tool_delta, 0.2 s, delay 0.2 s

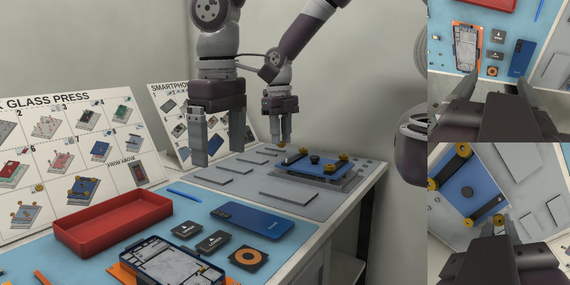R 186 221 855, 3 100 -9, -91 -1 -40, 25. L 4 147 503, -1 100 1, 65 0 76, 88. Base. Camera 322, -1 25 97, 100 4 0

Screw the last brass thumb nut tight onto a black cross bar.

R533511499505500448491 L500500500500500500500 B500500500
